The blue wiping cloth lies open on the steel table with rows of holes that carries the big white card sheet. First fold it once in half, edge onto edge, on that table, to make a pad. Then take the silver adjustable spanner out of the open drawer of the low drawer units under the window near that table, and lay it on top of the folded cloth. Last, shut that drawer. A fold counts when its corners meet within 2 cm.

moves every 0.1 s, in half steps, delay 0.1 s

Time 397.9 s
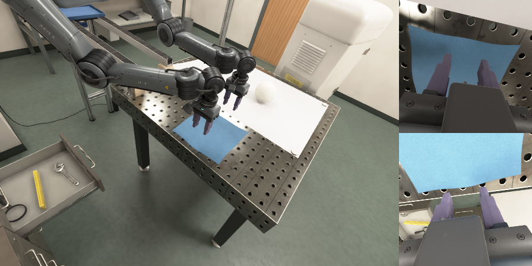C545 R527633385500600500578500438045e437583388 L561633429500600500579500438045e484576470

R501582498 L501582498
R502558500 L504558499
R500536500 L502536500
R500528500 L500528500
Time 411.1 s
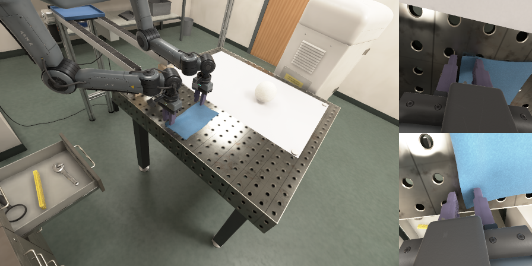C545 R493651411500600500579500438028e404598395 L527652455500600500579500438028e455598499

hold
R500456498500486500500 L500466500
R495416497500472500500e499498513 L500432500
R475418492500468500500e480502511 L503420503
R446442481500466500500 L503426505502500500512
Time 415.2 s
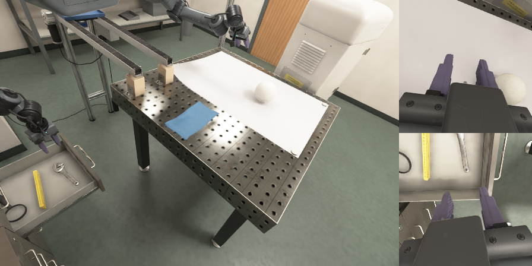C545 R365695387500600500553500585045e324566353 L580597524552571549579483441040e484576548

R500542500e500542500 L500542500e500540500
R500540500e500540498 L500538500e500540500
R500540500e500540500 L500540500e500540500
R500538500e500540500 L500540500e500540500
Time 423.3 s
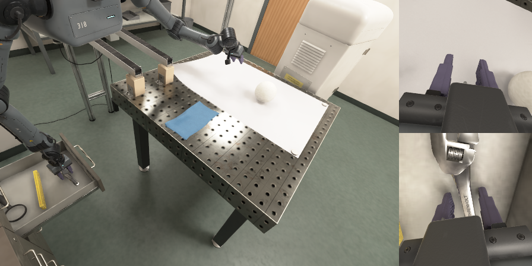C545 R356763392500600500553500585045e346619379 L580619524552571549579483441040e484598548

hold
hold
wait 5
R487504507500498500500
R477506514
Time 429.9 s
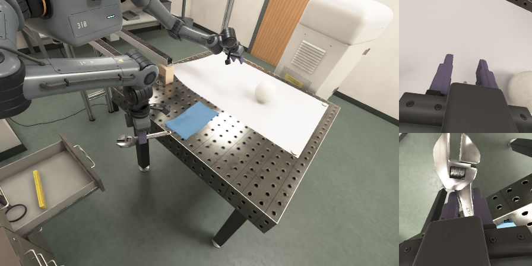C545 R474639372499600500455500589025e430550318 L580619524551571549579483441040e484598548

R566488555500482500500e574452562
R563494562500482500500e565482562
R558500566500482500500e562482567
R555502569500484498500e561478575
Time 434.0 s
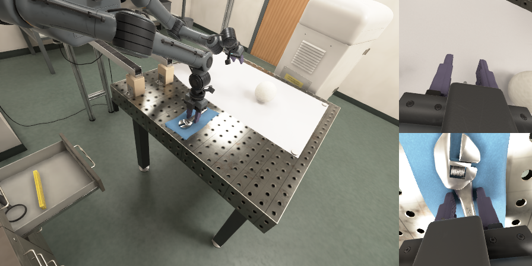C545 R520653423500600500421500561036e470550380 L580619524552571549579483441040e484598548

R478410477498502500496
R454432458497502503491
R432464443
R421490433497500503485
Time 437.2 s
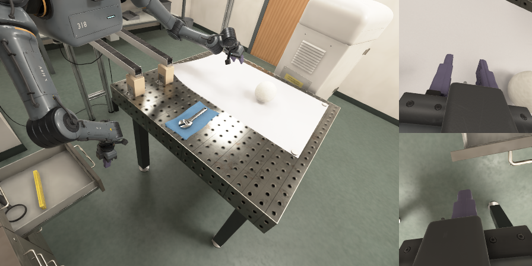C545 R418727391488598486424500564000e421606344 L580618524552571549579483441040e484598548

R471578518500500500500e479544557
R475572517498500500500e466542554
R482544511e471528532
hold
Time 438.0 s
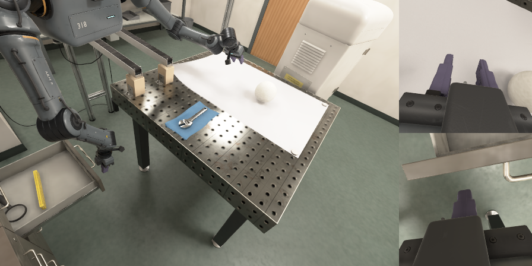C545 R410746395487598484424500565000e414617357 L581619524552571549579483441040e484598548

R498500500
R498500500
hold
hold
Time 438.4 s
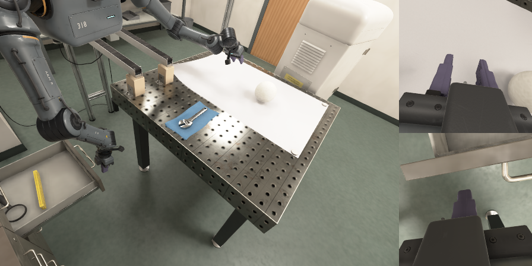C545 R410746395487598485424500565000e414617357 L580619524552571549579483441040e484598548

hold
hold
R488500486
R476500471499500502500
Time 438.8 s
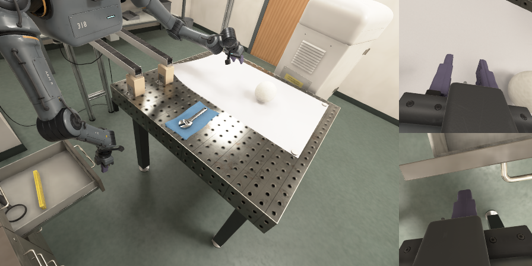C545 R409746394487598485424500565000e414617356 L581618524552571549579483441040e484598548

R470500462
R467500461497500503500
R456502447491500506500
R438504427486500512500e461500477
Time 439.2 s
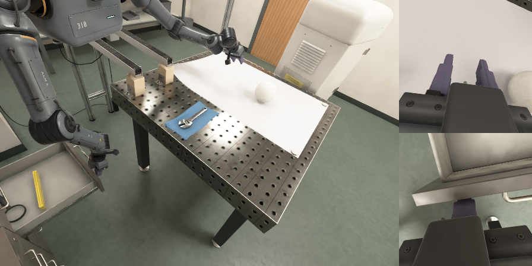C545 R403746387485597483424500565000e412616353 L581618524552571549579483441040e484598548

R424504412483500515500e455502478
R420504407483500515500
R426504414483500515500
R432502420483500515500
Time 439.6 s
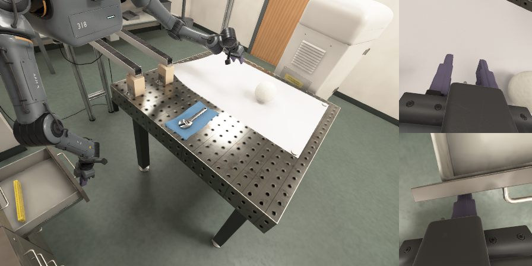C545 R388747370476593472424500565000e404616349 L580619524551571549579483441040e484598548

R432502420485500514500
R429502417485500512500
R429500415483500513500
R429500417483500515500
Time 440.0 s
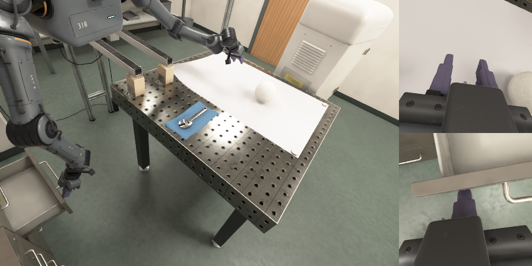C545 R374748354467586462424500565000e400617348 L581618525552571549579483441040e484598548

R432500420485498514500
R435500422485498512500
R435498424485500512500
R438498427486500512500
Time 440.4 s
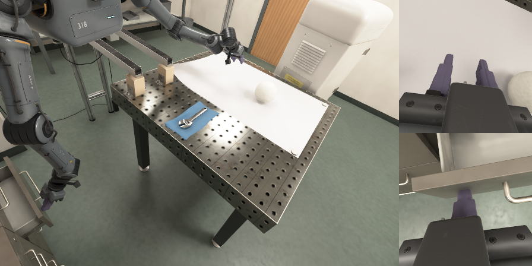C545 R359748337459577452424500565000e394619351 L581618525552571549579483441040e484598548

R449498439e470508512
R461498452e470498495
R470498462498500500500e476498494
R476498469
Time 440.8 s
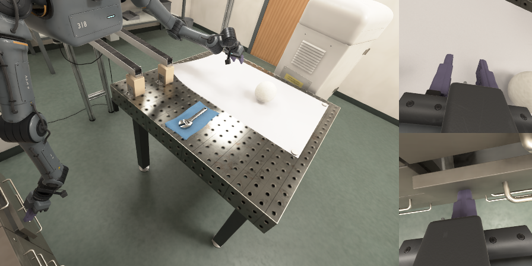C545 R349748325456574449424500565000e388621353 L580618524552571549579483441040e484598548

R479498474
R482498478
hold
R497500497
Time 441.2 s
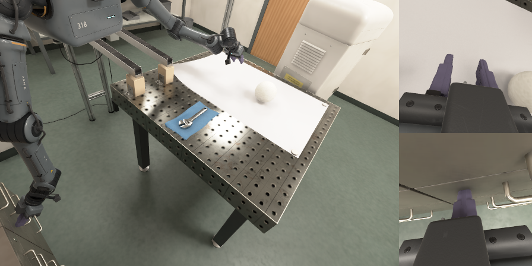C545 R345748320456573448424500565000e385620353 L581618524552571549579483441040e484598548

hold
hold
R510492514
R524484529
R537472540
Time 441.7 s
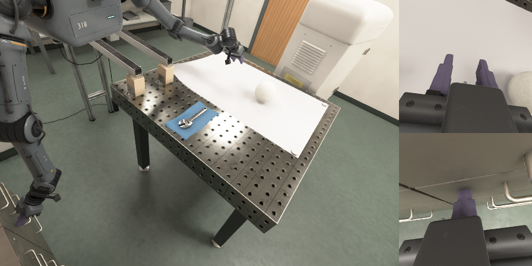C545 R345747321455573448424500565000e385620352 L580619524551571549579483441040e484598548

R541462545500500500531
R539452546
R537444546500502500540
R539442546500502500540
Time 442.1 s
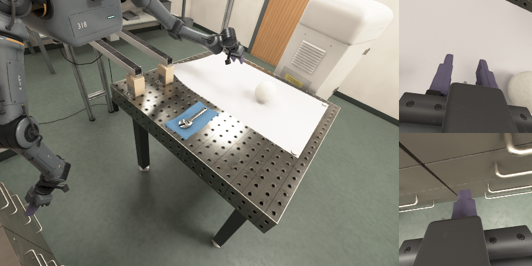C545 R355737331456573448424500565000e390612340 L580618524552571549579483441040e484598548

R538446544500500500540
R523468527500500500534
R508490508
hold
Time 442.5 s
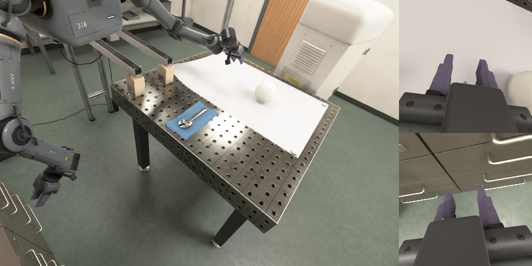C545 R361728338456574449424500565045e391609336 L581618524552571549579483441040e484598548

hold
hold
hold
hold
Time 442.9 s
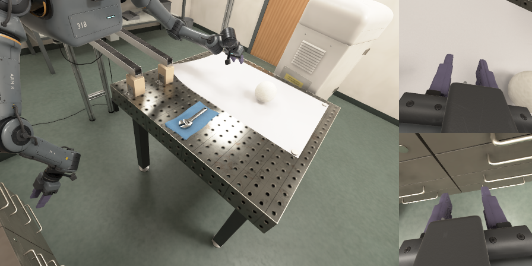C545 R361728338456573448424500565050e392609336 L580619524552571549579483441040e484598548

hold
R502500500
hold
hold
hold
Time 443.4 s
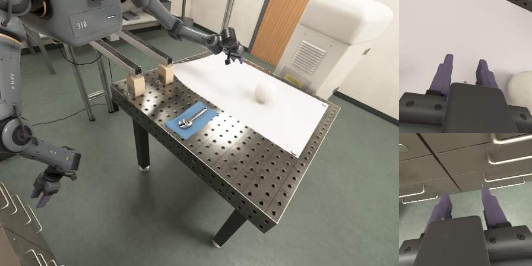C545 R361728338456573448424500565050e392609336 L580619524552571549579483441040e484598548

hold
hold
hold
hold
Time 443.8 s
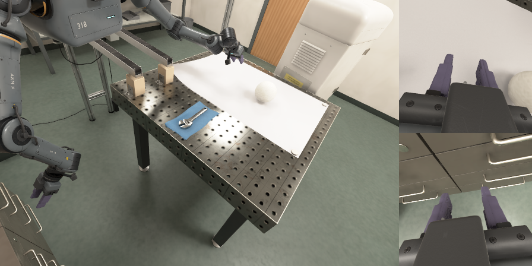C545 R361728338456573448424500565050e392609336 L580619524552571549579483441040e484598548

hold
hold
hold
hold
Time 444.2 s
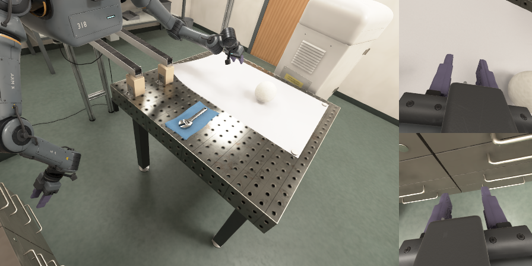C545 R361728338456573448424500565050e392609336 L580619524552571549579483441040e484598548

done
